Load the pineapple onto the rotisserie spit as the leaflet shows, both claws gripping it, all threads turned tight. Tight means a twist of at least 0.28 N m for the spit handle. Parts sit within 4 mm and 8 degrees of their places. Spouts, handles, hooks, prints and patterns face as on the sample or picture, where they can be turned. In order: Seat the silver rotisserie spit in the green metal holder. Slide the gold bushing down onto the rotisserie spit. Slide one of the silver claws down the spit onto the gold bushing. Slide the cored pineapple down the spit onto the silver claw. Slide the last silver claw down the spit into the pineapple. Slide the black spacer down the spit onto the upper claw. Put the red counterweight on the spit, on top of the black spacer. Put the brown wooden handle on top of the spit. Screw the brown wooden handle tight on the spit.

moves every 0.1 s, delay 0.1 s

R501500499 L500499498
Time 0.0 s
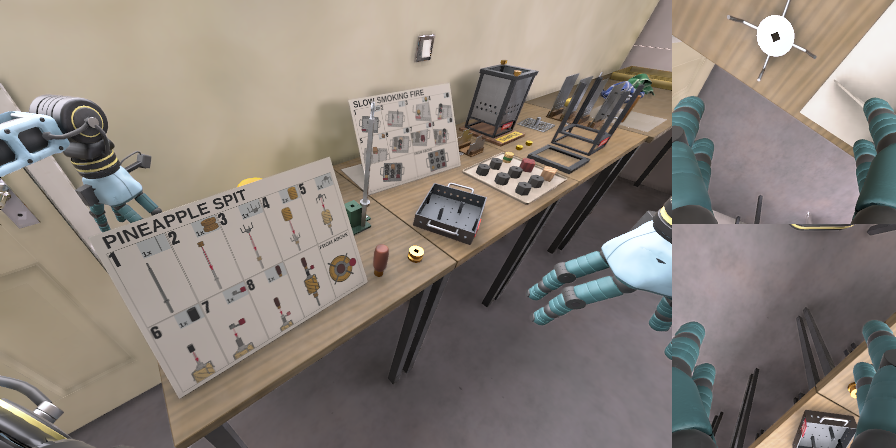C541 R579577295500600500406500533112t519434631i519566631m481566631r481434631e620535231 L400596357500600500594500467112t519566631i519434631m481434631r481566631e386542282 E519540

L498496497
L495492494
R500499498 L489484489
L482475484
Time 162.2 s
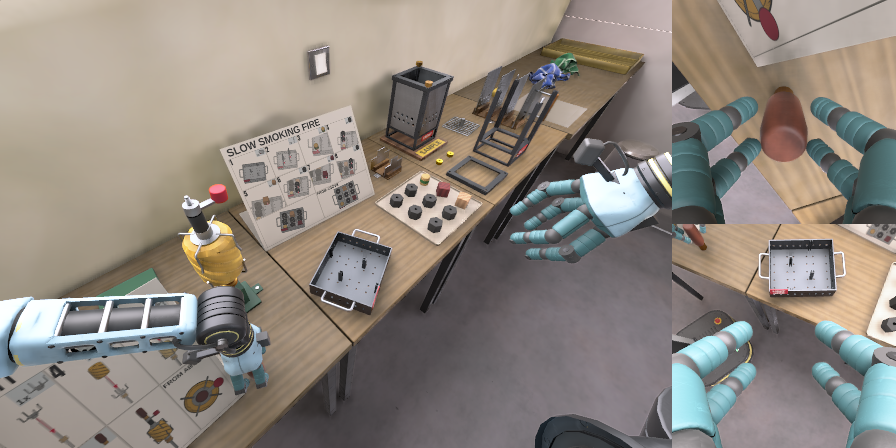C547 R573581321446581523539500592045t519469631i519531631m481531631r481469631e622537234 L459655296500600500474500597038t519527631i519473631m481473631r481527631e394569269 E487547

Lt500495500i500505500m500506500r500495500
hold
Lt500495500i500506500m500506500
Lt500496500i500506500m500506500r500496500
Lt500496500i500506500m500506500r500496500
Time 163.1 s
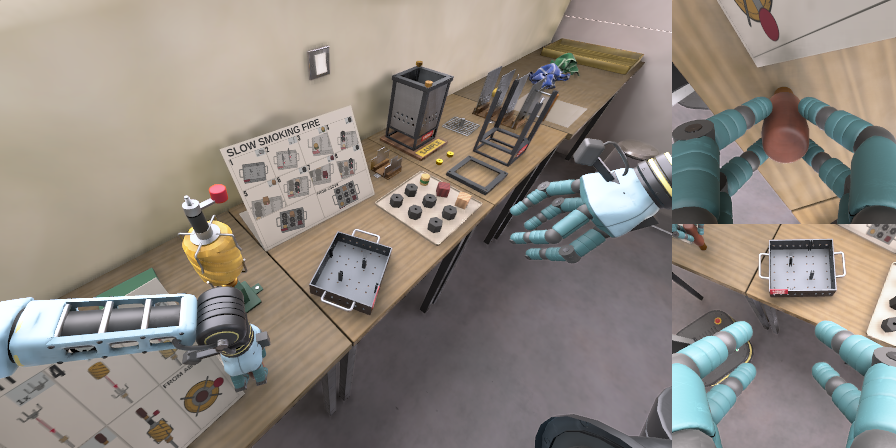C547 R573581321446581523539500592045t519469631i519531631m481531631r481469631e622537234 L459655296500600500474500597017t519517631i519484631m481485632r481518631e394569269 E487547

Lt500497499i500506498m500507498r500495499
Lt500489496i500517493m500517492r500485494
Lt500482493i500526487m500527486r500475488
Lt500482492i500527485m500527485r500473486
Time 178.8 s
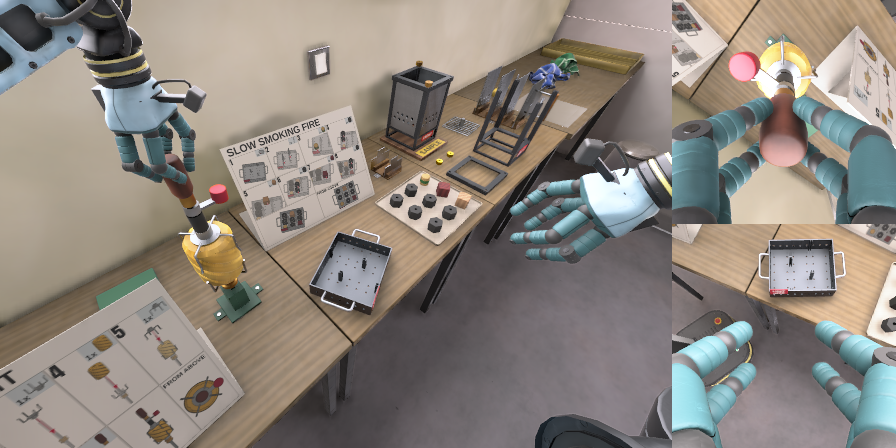C547 R573581321446581523539500592045t519469631i519531631m481531631r481469631e622537234 L437568341500600500499500400015t520515630i519484630m481484630r481515630e403535275 E487547

L499498499500433500500t500502500i500497500m500498500e501494497
L499498499500432500500t500502500i500499500r500501500
L499499498501432500500t499503500i500499500m500498500r500501500
L500499498501432500500
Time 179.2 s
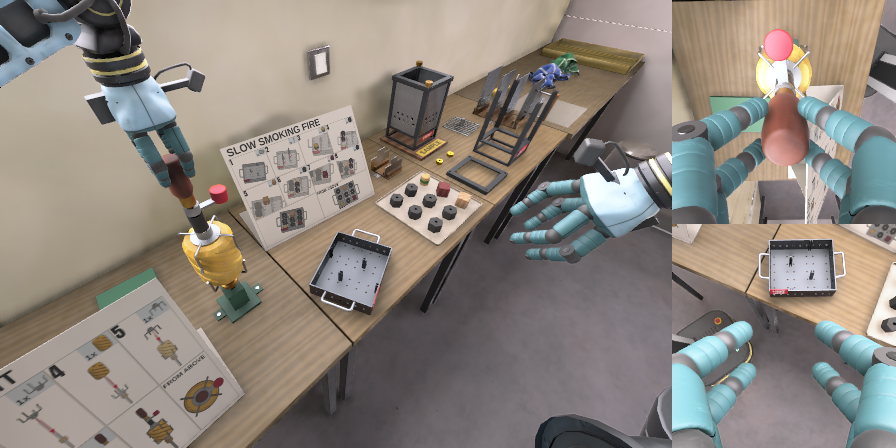C547 R573581321446581523539500592045t519469631i519531631m481531631r481469631e622537234 L437567341500600499573500431021t520518630i519481630m481481630r481519630e404533275 E487547

L499499498501433500500t499502501i500499501m500498501r500502501
L499499498500433500500t500502501i500498501
L499500498500433500500r500502501
L499500499500432500500
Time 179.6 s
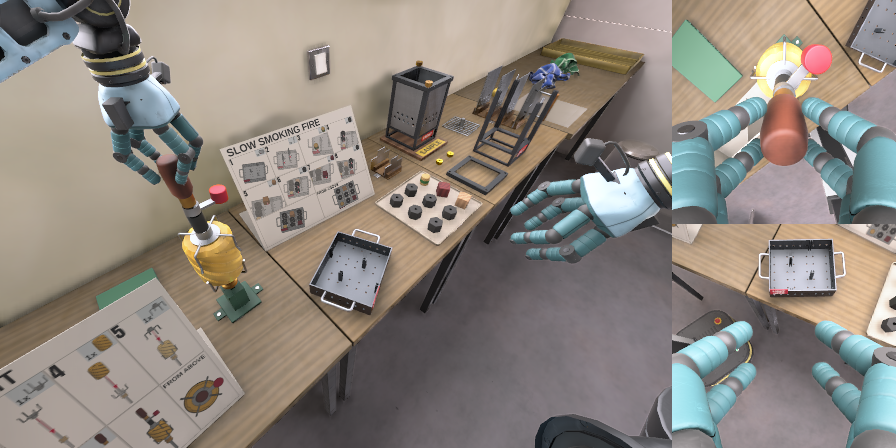C547 R573581321446581523539500592045t519469631i519531631m481531631r481469631e622537234 L437567341500600500600500507025t519521631i519480631m481479631r481520631e403532274 E487547

L499500499500432500500e502494499
L499499499500432500500
L499499498500433500500
L499500498500433500500
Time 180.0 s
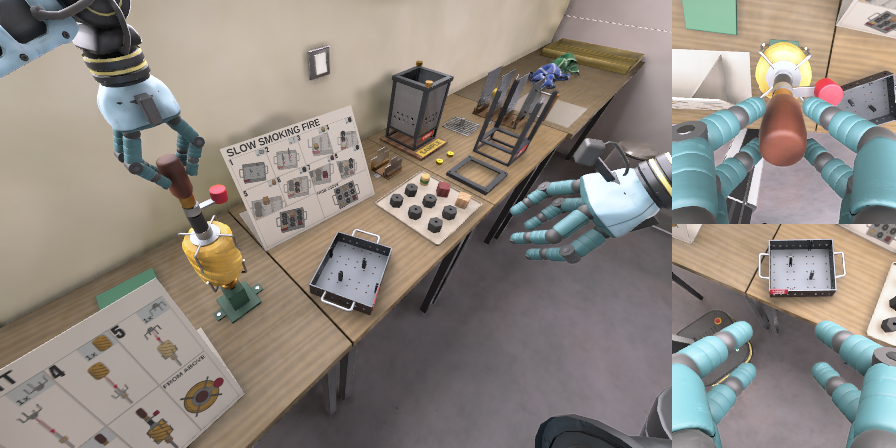C547 R573581321446581523539500592045t519469631i519531631m481531631r481469631e622537234 L437567341500600500562500579026t519521631i519479631m481479631r481521631e404530274 E487547

L499500498500432500500
L499500498500432500500
L500499498500432500500
L500499499500433500500e503492498
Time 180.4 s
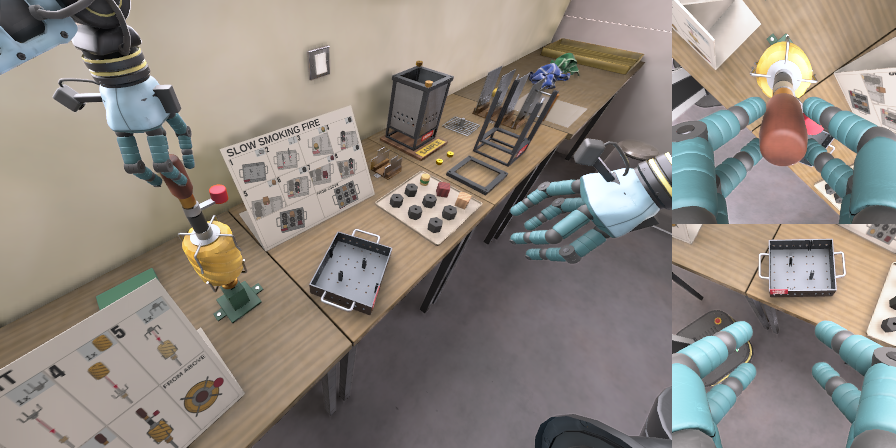C547 R573581321446581523539500592045t519469631i519531631m481531631r481469631e622537234 L437567341500600500484500599026t519521631i519479631m481479631r481521631e404529273 E487547

L499499499500433500500
L499499498500433500500
L499500498500432500500
L499500498500432500500
